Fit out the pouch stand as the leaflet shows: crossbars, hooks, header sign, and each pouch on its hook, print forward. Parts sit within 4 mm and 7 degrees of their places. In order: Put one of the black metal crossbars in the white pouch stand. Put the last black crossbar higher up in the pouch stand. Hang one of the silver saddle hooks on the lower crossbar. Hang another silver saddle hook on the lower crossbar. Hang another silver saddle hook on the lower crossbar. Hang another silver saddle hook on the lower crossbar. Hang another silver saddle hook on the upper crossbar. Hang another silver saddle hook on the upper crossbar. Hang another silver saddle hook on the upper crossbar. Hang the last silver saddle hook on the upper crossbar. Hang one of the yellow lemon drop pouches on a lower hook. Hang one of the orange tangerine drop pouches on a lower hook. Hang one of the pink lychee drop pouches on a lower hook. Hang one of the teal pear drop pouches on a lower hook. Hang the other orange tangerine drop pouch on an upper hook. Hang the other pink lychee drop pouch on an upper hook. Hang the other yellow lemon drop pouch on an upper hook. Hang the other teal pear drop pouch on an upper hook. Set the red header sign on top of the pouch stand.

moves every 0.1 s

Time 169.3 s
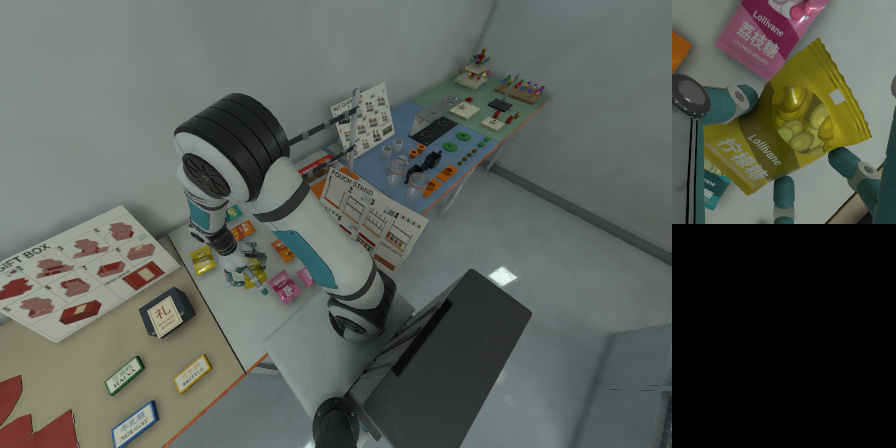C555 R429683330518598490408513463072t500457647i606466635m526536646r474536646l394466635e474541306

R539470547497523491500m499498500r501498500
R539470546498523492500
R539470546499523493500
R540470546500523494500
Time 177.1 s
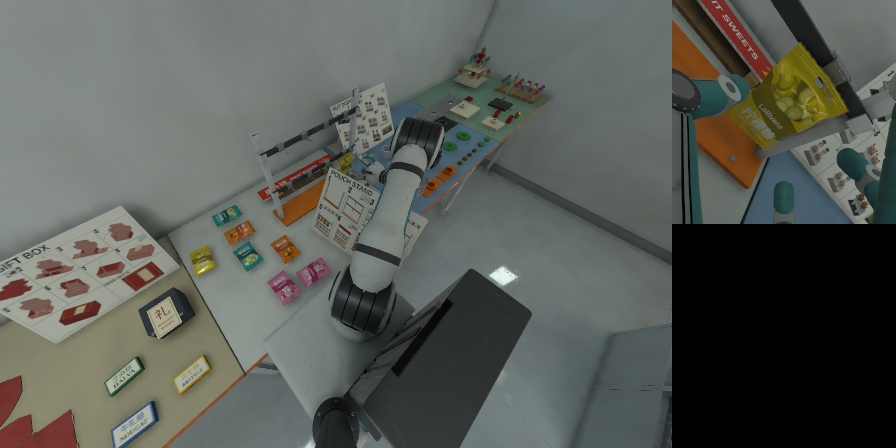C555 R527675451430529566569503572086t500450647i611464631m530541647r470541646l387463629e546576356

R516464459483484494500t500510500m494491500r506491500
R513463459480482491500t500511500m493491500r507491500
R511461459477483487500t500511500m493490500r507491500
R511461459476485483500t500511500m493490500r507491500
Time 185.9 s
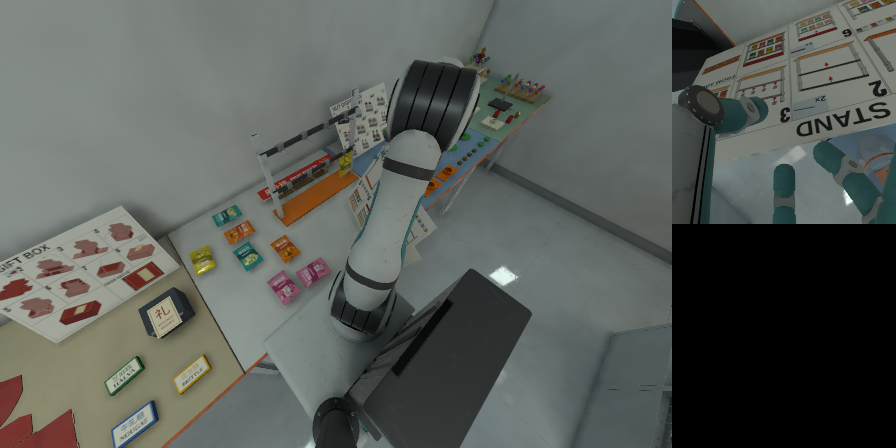C555 R558637399484597479578525558051t500466647i613463629m520527647r480527647l387463629e533539324

R436505489490466493500t500489500m507510500r493509500
R435511488489467492500t500489500m507510500r493509500
R435515487490469492500t500489500m507509500r493509500
R436517486491470493500t500489500m507509500r493510500
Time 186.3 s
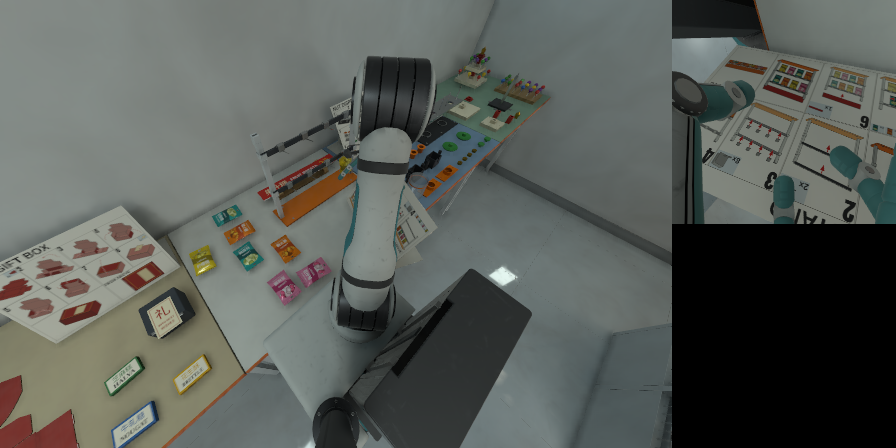C555 R535642394507593464550528582076t500453647i613463629m527537647r473537647l387463629e520538325

R436518485493470493500t500490500m506509500r493509500
R437518485495469494500
R437518485497469495500
R437518484498469495500
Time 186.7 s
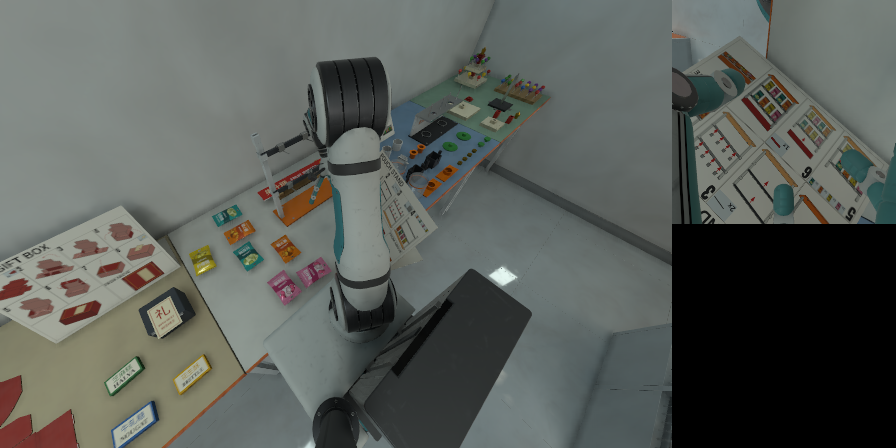C555 R505650387536588468506532594097t500444647i613463629m533546647r467545647l387463629e506539326

R438518484500468497500
R438518484500469499500
R439518484500471500500
R439519485500473502500
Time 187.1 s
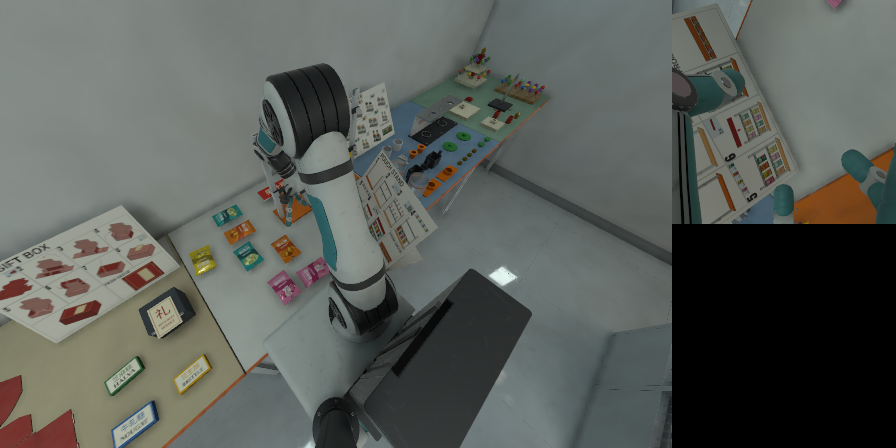C555 R478659381549586487464533587097t500444647i613463629m533546647r466546647l387463629e492540323

R440520487499475503500
R440520488499477504500
R440521490498479506500
R441523493498483508500
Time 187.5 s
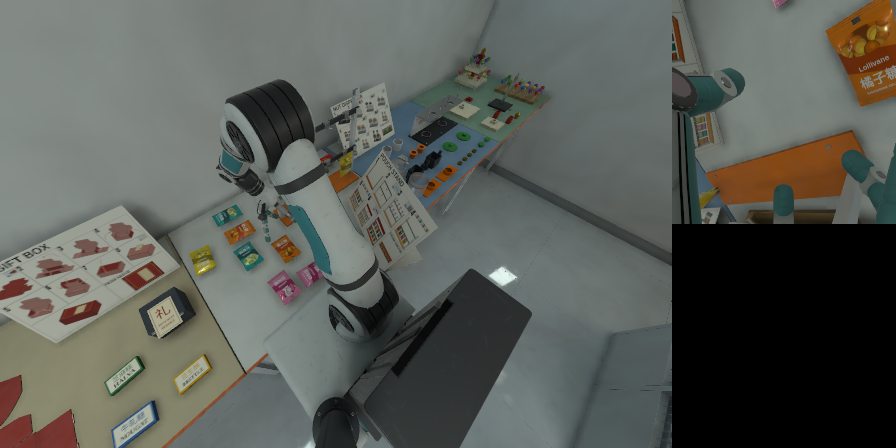C555 R452668377546589502436532570097t500444647i613463629m533546647r466546647l387463629e479544322

R443526497499488509500
R444528502499494511500
R445529506500500514500
R445530509500506515500
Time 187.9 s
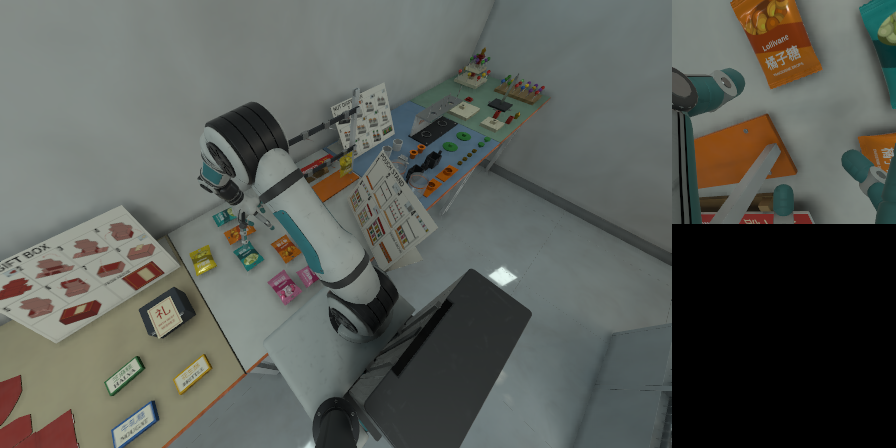C555 R430679378534594504427523564097t500444647i613463629m533546647r466546647l387463629e468553325

R446531511500509516500
R446531512500511517500
R447531512500512517500
R453527511500511516500
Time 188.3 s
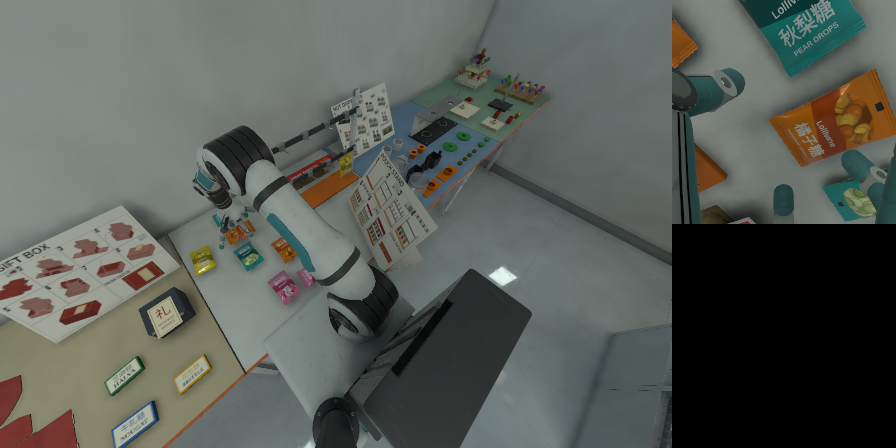C555 R403695382510599501435506575097t500444647i613463629m533546647r466546647l387463629e459566330

R464521509500509513500
R478512507500506509500
R492505504
hold
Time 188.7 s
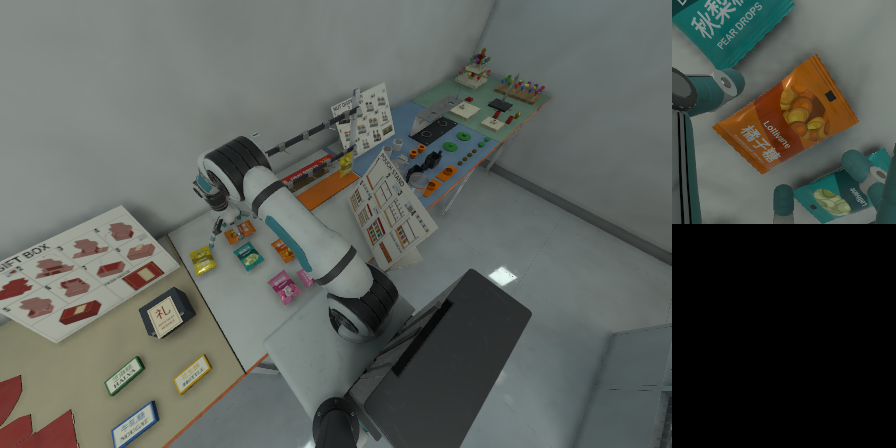C555 R394700384501600500439500579097t500444647i613463629m533546647r466546647l387463629e456573333

hold
hold
hold
hold
R503499502
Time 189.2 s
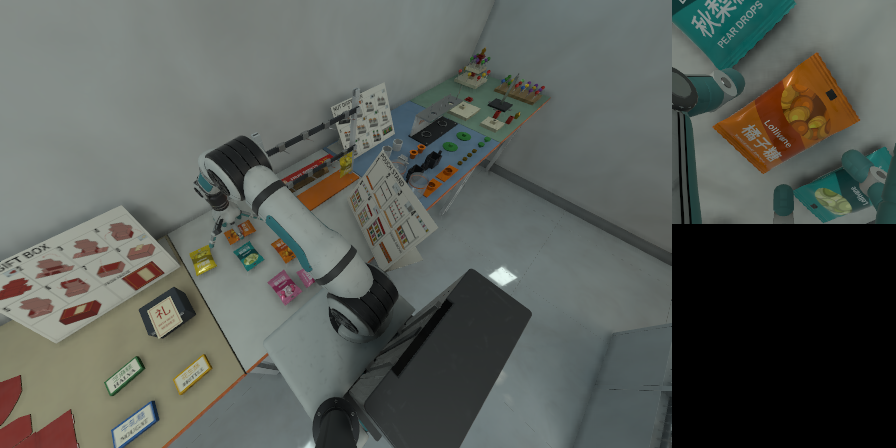C555 R394700384500600500440500580097t500444647i613463629m533546647r466546647l387463629e456573333

hold
hold
hold
R500503503
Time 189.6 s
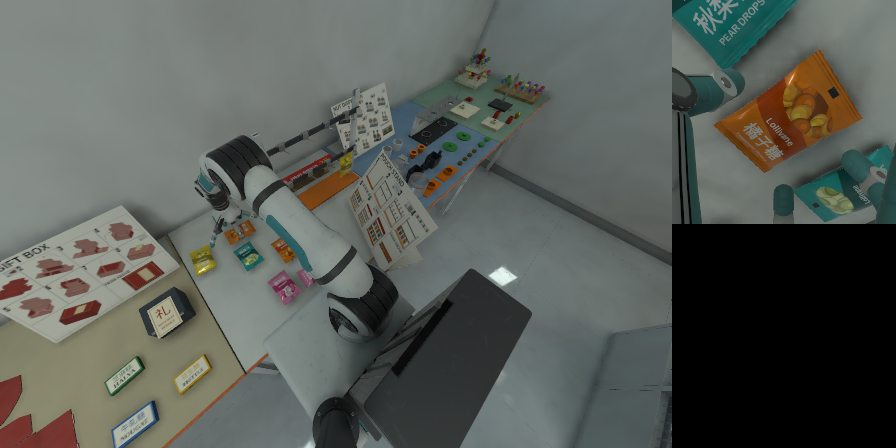C555 R394700384500600500440500580097t500444647i613463629m533546647r466546647l387463629e456573333

R498508506
R497514507
R497517506
R499517503
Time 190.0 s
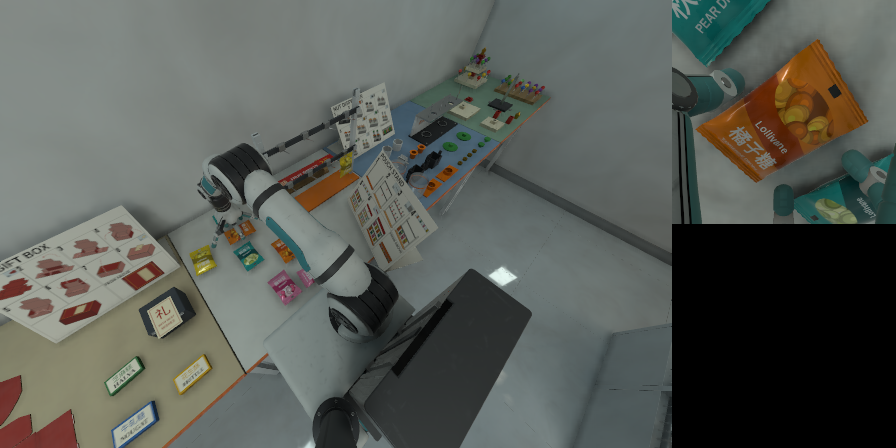C555 R393705387500600500440500580097t500444647i613463629m533546647r466546647l387463629e454579336

R500514501
R501509500
R501506500t500502500m499498500r501499500
Rt500505500m497496500r503496500
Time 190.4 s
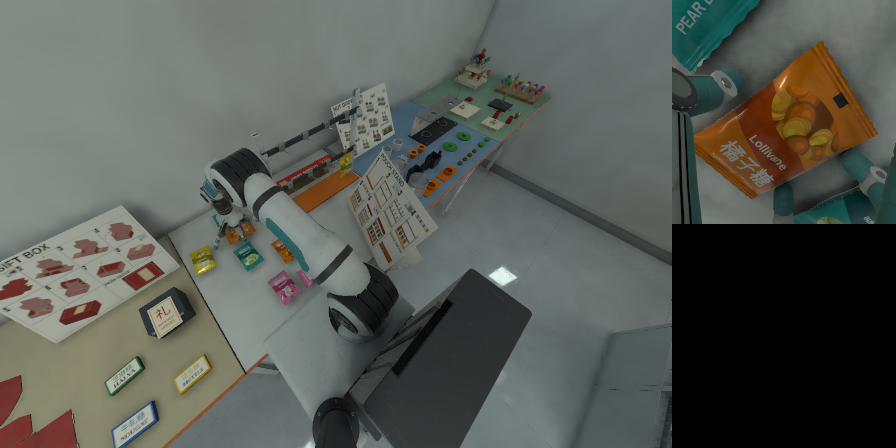C555 R393711387500600500440500580095t500445647i613463629m533545647r467545647l387463629e453582337

Rt500508500m495493500r505493500
Rt500510500m494491500r507491500
Rt500506500m497496500r503496500
Rt500506500m497496500r503496500
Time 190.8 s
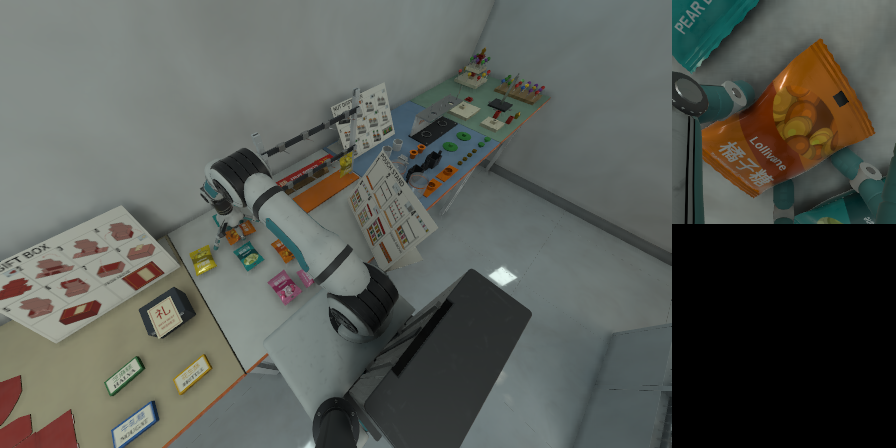C555 R393711387500600500440500580078t500453647i613463629m528538647r472538647l387463629e453583337

Rt500504499i499500501m498497499r502498499l501500501
Ri497501503r502497499l502501502
Rt500503499i496501504m498497499r502497499l503501503
R501494500i495502504l503501503
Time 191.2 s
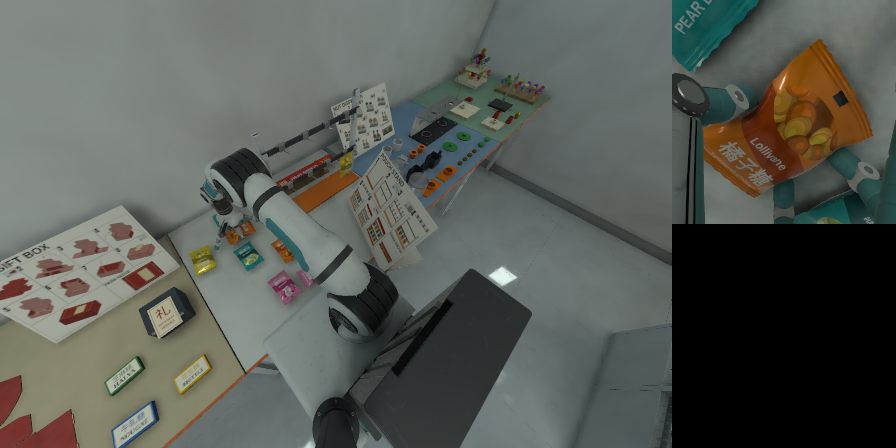C555 R393710387500600500440500580072t500457646i610464632m526536646r474536646l389464631e453583337

R502488500
R502478500
R505470501500503500500i499500501
R516463508499512500500i499500501r501499500
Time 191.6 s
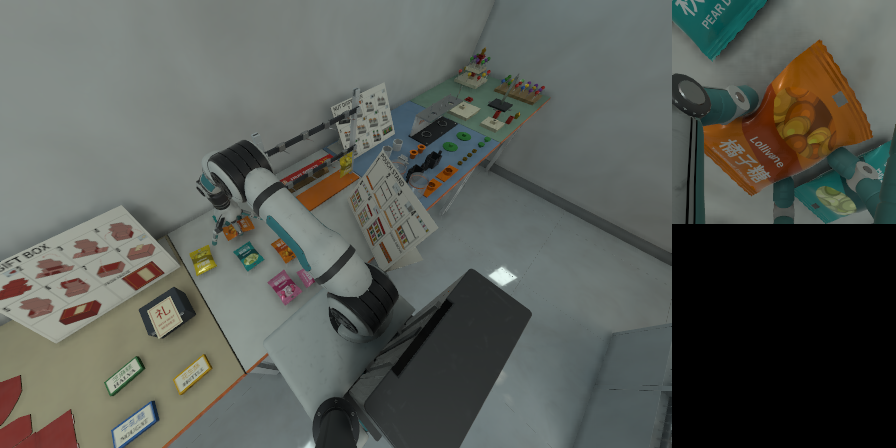C555 R394700388500600500443500582070t500457646i607465634m526535646r474535646l391464632e455577335

R529461514498522499500
R538464519498530499500
R541470520497532499500t500502500
R537478518496526501500
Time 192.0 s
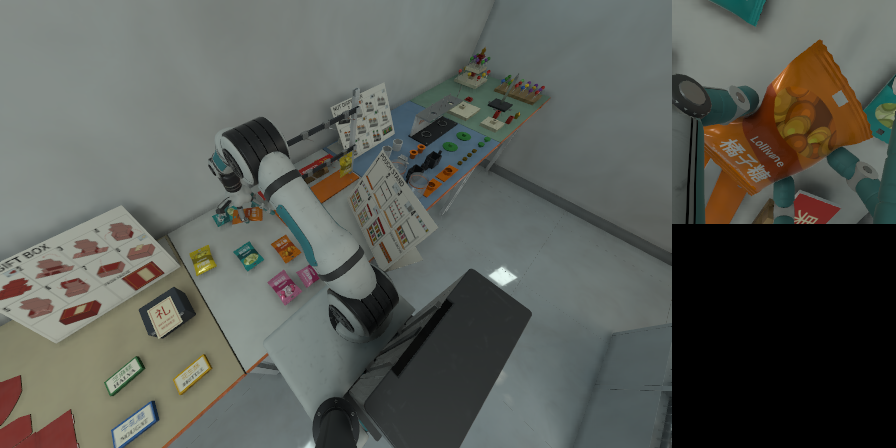C555 R407688395500600497477503597070t500458646i606465635m526535646r475535646l391464632e465566336

R528485514496517503500r501499500l501500501
R515491507498509502500m499498500
hold
R501499500m499499500
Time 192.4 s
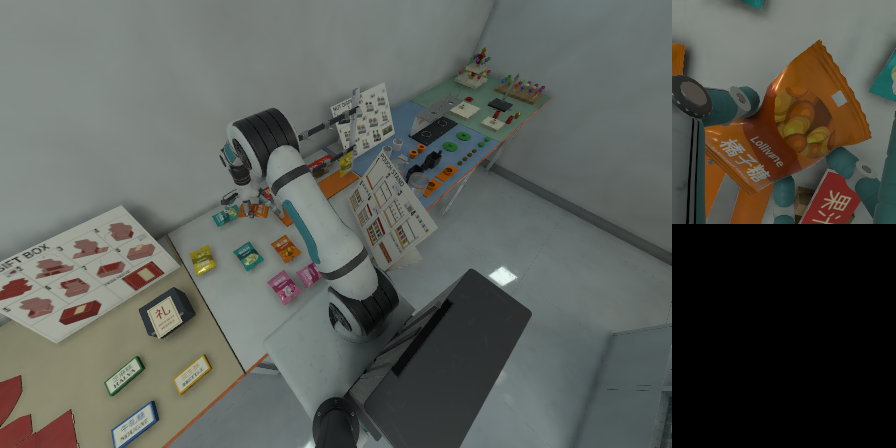C555 R414684398497600494493506600069t500458647i606465635m525535646r475535646l392464633e470562338

Ri501500499l499500499
hold
Ri502499498l498500498
Ri502499498
Ri502499498 B499501500
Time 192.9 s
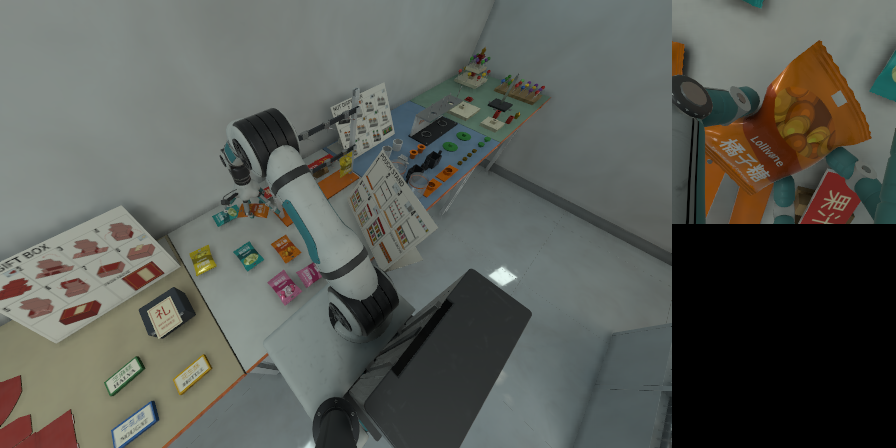C555 R415684398497600494493506600069t500458647i607465633m525535646r475535646l393465634e470563338

B496506500
Ri502500499 B491514499
Rl496498496 B485523499
R500498497500500500500 B479531499
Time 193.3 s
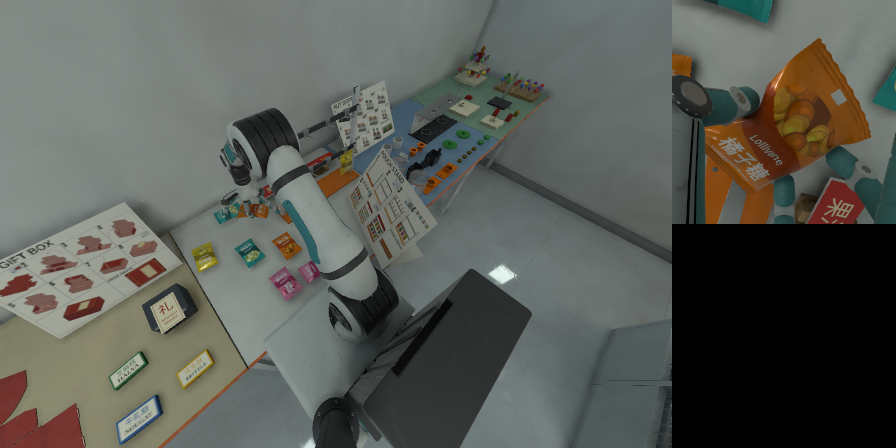C556 R414684398497600494493506600069t500458647i610464632m525535646r475535646l393466635e470562335

B475538499
B472543498
B470546498
B470547498
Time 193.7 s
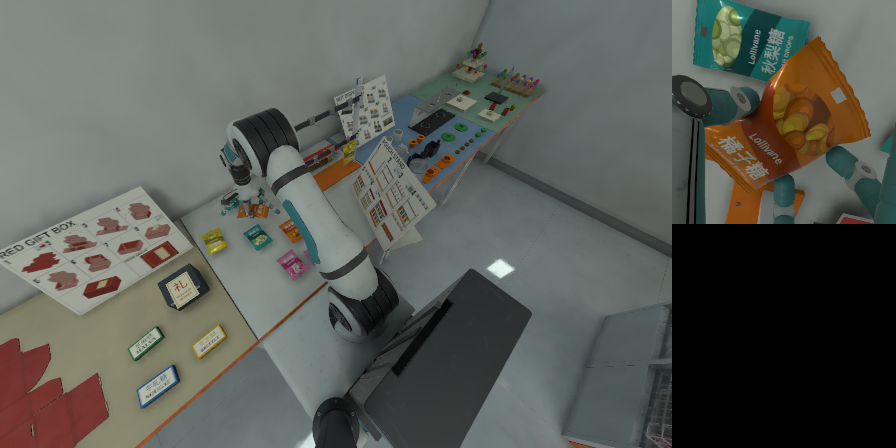C555 R415684398497600493493506600069t500458647i610465632m525535646r475535646l393465634e470562338

B470546498
B472543498
B474538499
B478533499
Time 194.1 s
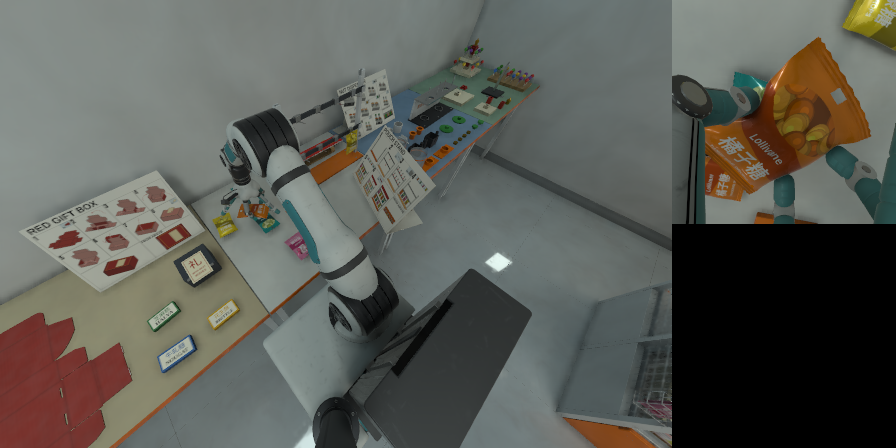C555 R415684399497600494493506600069t500458647i610465632m525535646r475535646l393465634e470563339

B483526499
R501499501 B489517499
B495507500
hold
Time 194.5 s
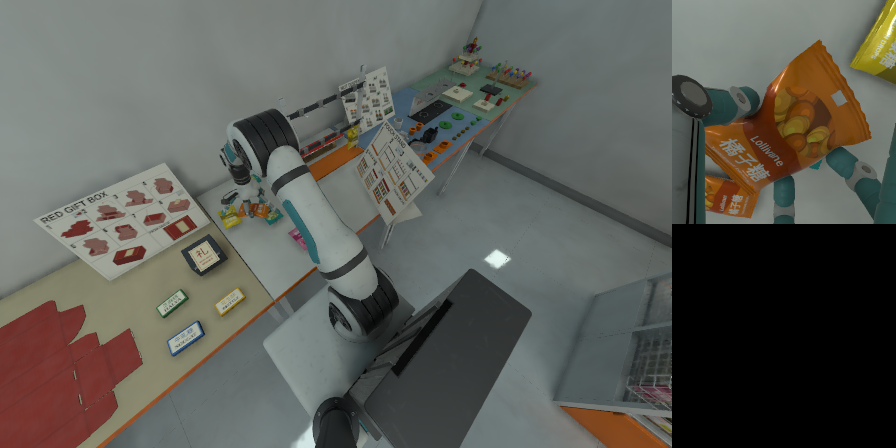C555 R415683399497600494493506600069t500458647i610465632m525535646r475535646l393465634e471563339

hold
hold
hold
hold
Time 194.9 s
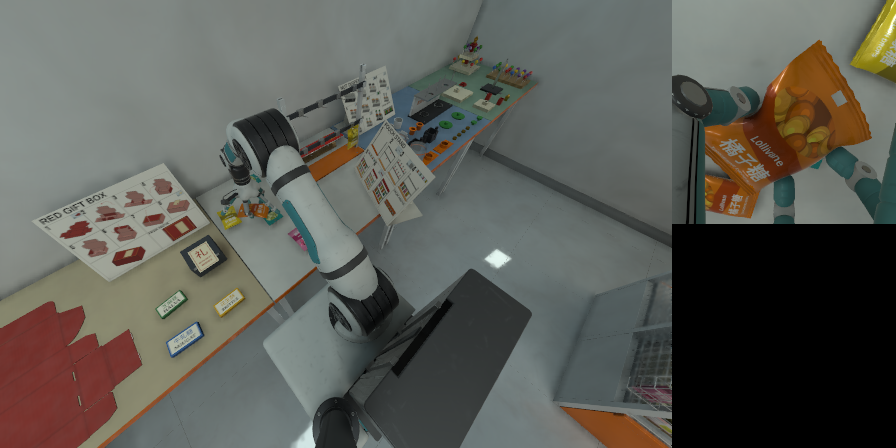C555 R414684398497600494493506600069t500458647i610465632m525535646r475535646l393465634e470563338

hold
hold
R501500500
R501506500e499508501
R501514499e499516501
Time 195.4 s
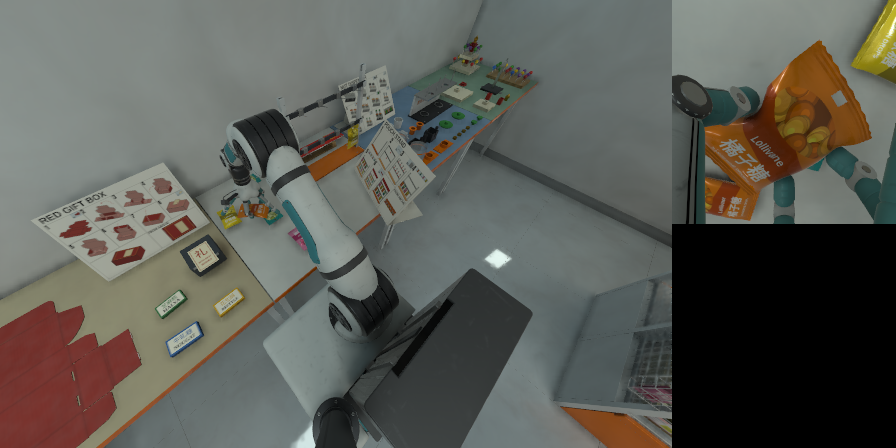C555 R414684398497600494493506600069t500458647i610465632m525535646r475535646l393465634e470562338

R501522499e499522501
R501523500e499524501
R501523500e499524501
R502521500e500523501
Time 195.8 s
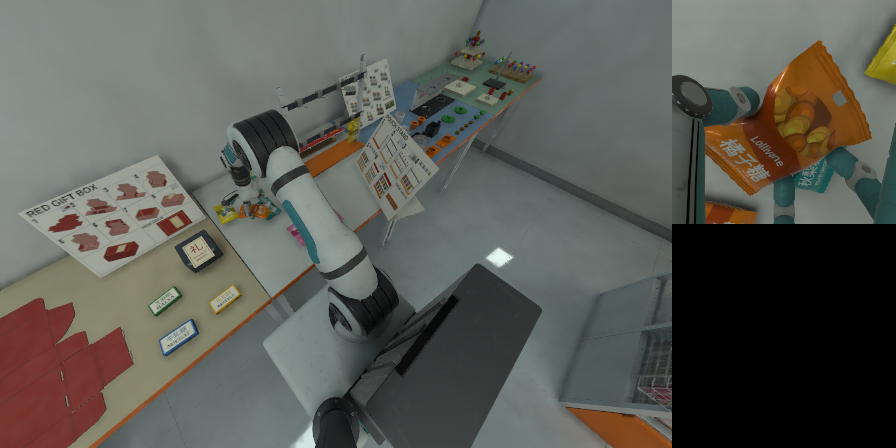C555 R414685398497600494493506600069t500458647i610465632m525535646r475535646l393465634e470563338

R502516500e501520499
R501508500e501514499
hold
hold
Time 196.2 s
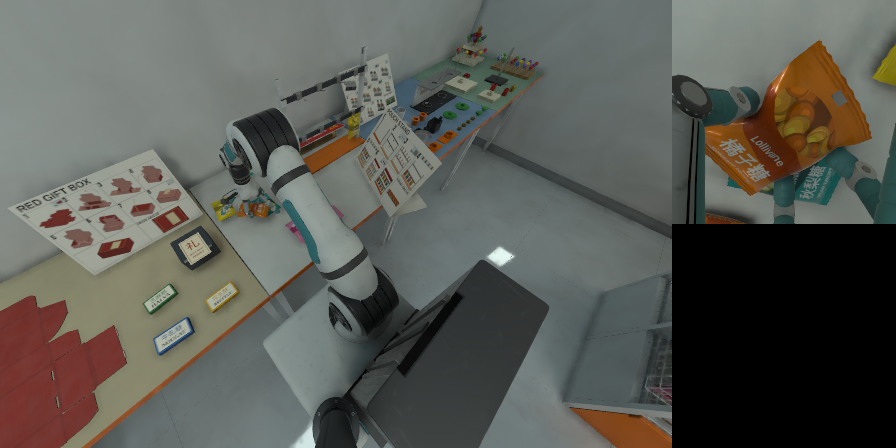C555 R414683398497600494493506600069t500458647i610465632m525535646r475535646l393465634e470563338

hold
hold
hold
R512496507498503504500
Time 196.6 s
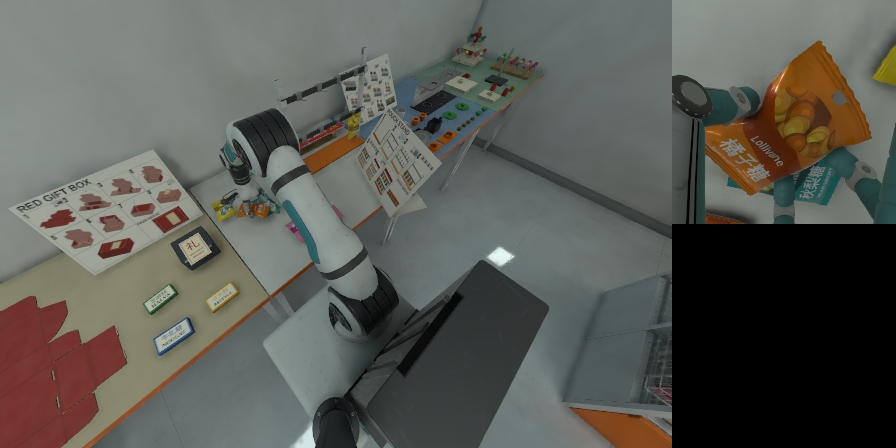C555 R415683398497600493493507600069t500458647i610465632m525535646r475535646l393465634e470563338

R525491515496507508500
R540486526494510515500
R549484532493512522500
R554482535496513527500
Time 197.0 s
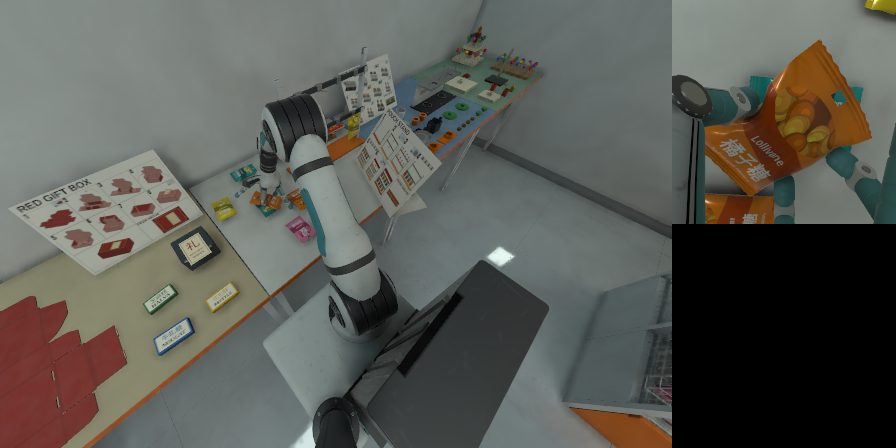C555 R431678410470595487506515599068t500458647i610465632m525535646r475535646l393465634e483558343

R554482535500514528500l496499496
R553482535504515527500
R552483535507516526500
R551484534510518525500
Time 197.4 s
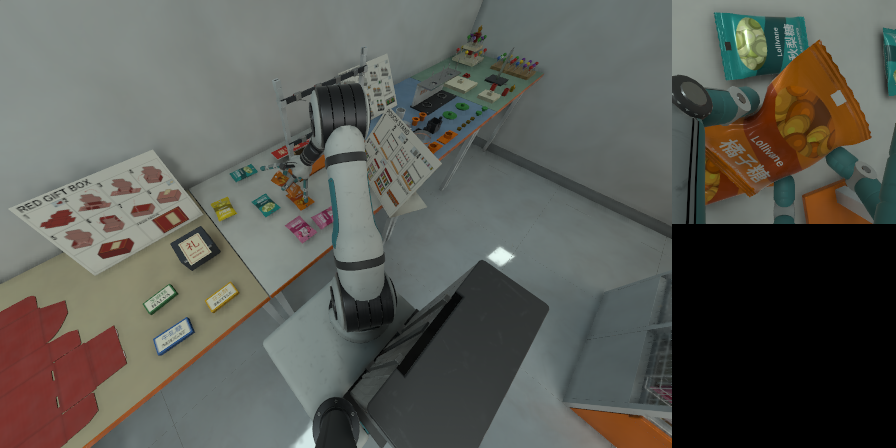C555 R452670425434575505523514596068t500458647i610465632m525535646r475535646l393465635e503555347

R549485533513519524500
R546489530514521522500
R542493528515523520500
R538498526515524518500
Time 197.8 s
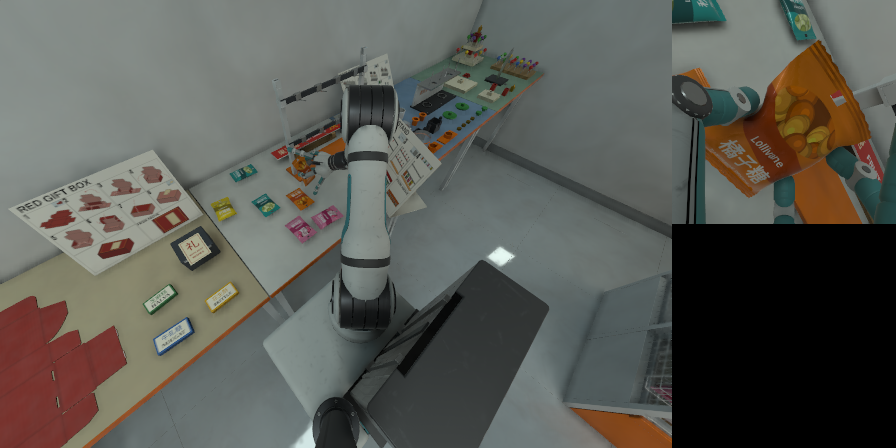C555 R471665440422547541549506587068t500458646i610465632m525535646r475535646l393465635e516556349

R533501525515524517500
R524504525514522513500
R515506524513519508500
R503505517508511503500
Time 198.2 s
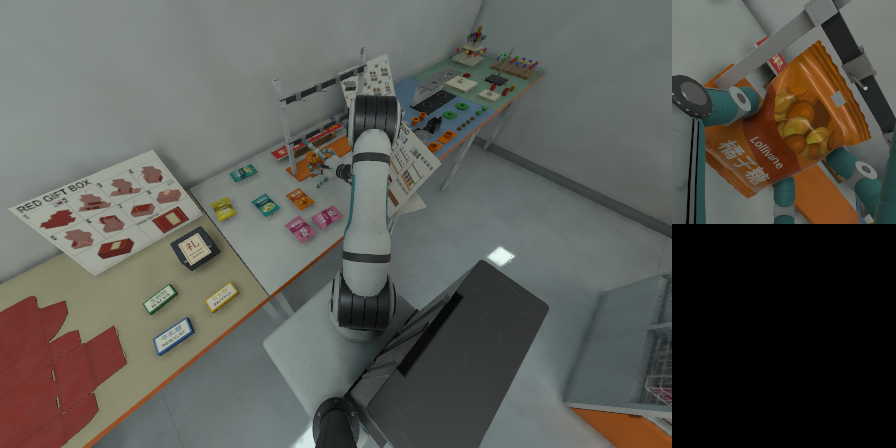C555 R481667451433525570572501569068t500458646i610465632m525535646r475535646l393465635e520563354

R494503510503504501500
R493500504
hold
hold
hold
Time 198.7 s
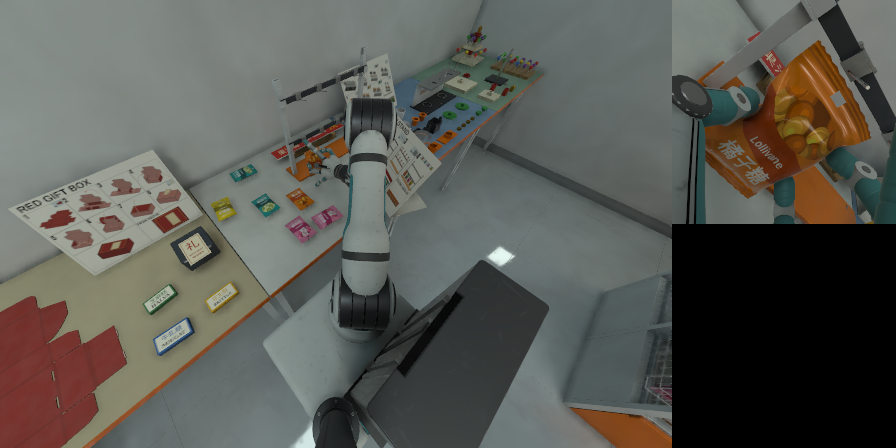C555 R480667453434524571573500568068t500458646i610465632m525535646r475535646l393465635e519565356

hold
hold
R499498498
R498498498
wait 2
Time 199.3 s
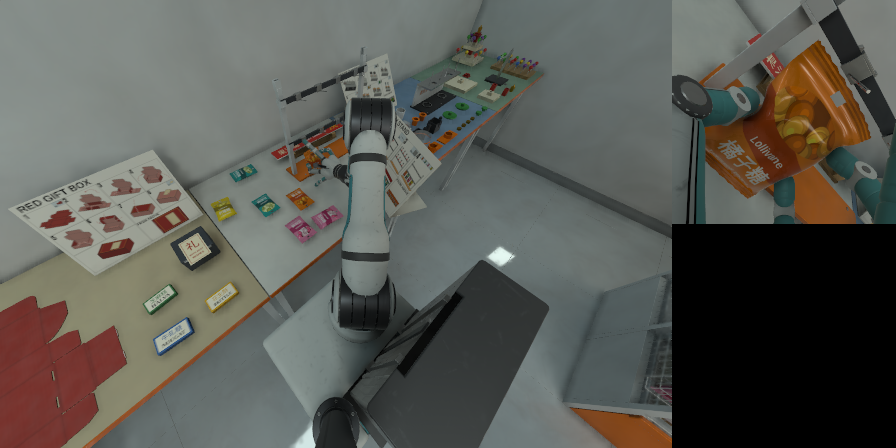C555 R479667453434524571573500568068t500458646i610465632m525535646r475535646l393465635e518565356

hold
R500493504
R499488508
R499487509
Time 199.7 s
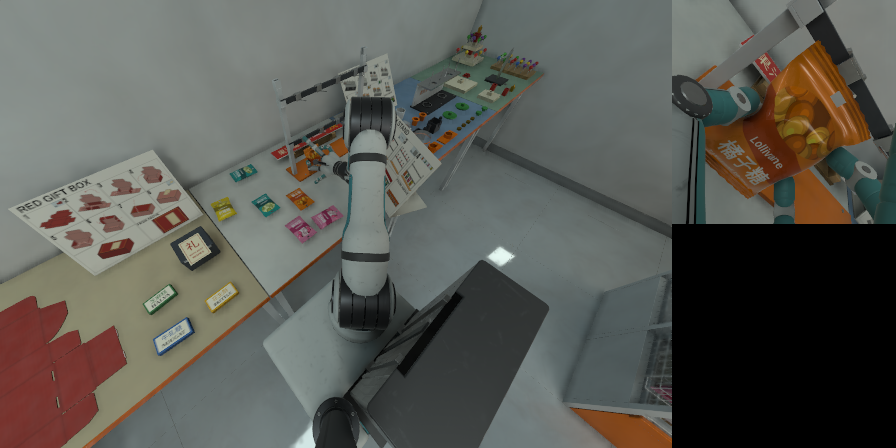C555 R479664456434524571573500568068t500458646i610465632m525535646r475535646l393465635e518564355

R499490508
R499494506
R499498505
R499500504
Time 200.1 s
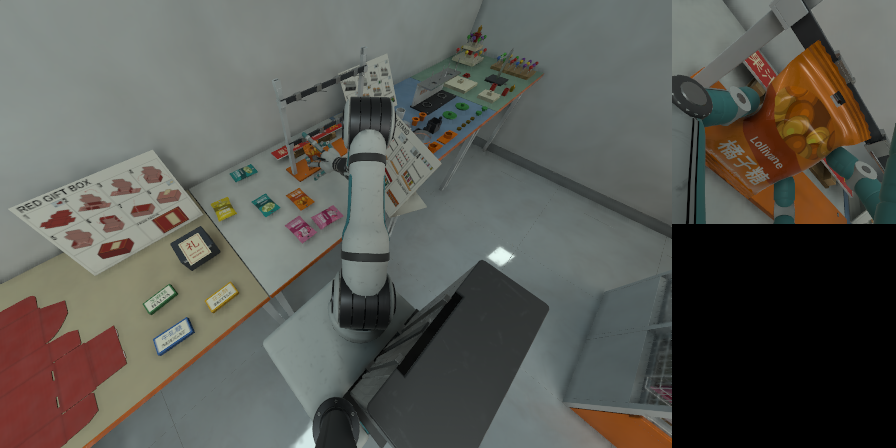C555 R478663459434524571573500568068t500458646i610465632m525535646r475535646l393465635e518564355

R499500504
R499500504
R500500503
R499500503
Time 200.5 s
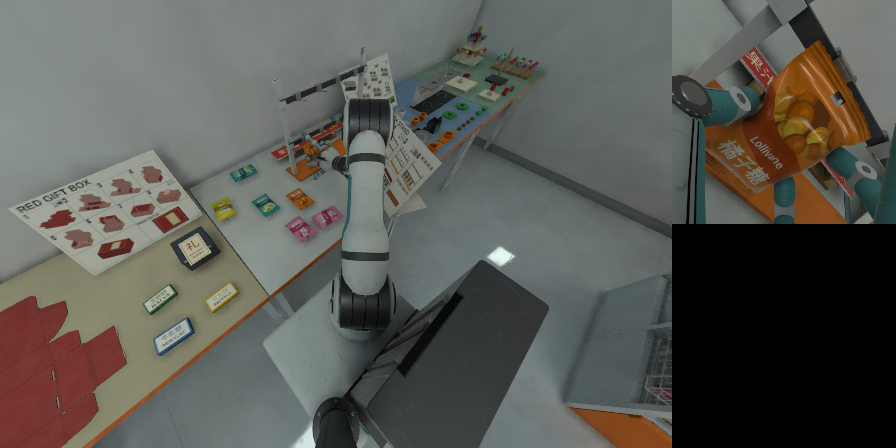C555 R478663460434524571573500568068t500458646i610465632m525535646r475535646l393465635e518565356

R499500503
R497500504
R496500504
R494501504
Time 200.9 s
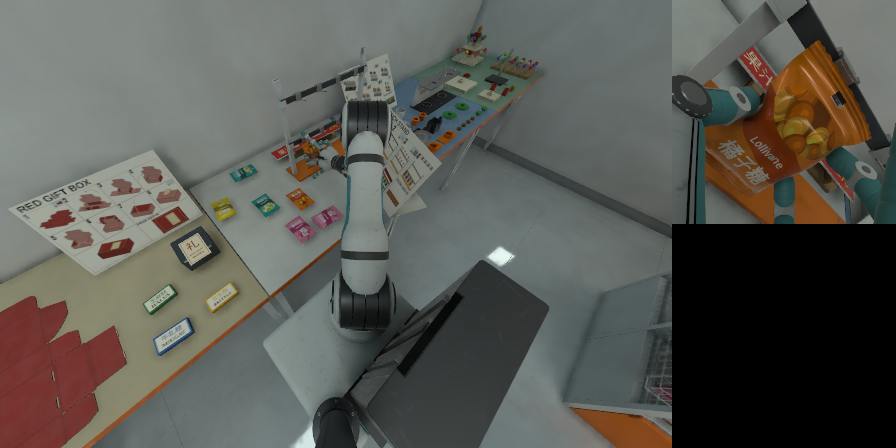C555 R476664463434524571573500568068t500458646i610465632m525535646r475535646l393465635e517567357

R492501505
R492501507
R492502506
R496501503
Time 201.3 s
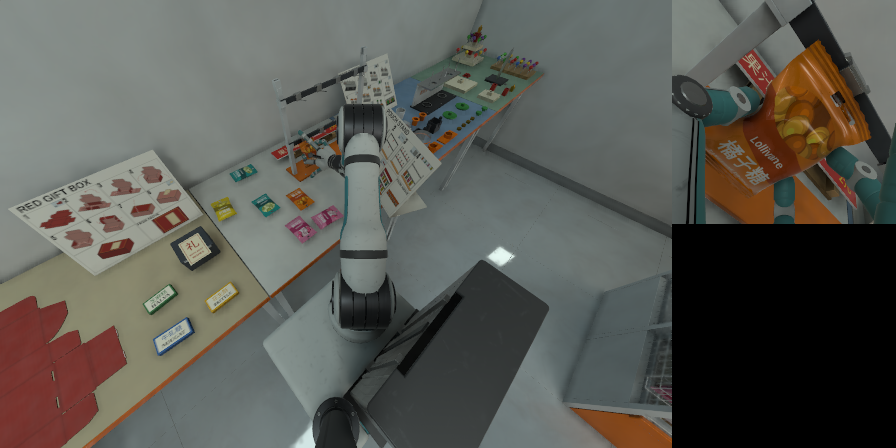C555 R473665466433524571573500569068t500458646i610465632m525535646r475535646l393465635e515569359

hold
R501499499
R500499499
hold
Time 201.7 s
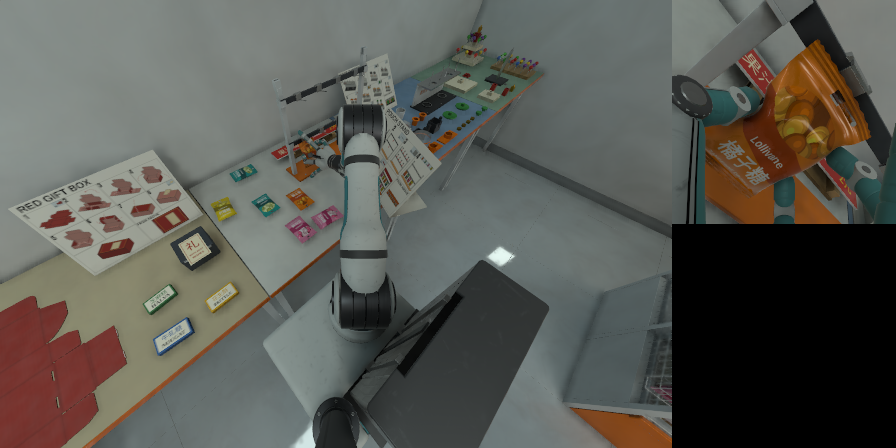C555 R473665466434524571573500568068t500458646i610465632m525535646r475535646l393465635e515570359

hold
R500500499
R500501499t500501500l496499497
Rt500497500i501499499m502502500r498502500
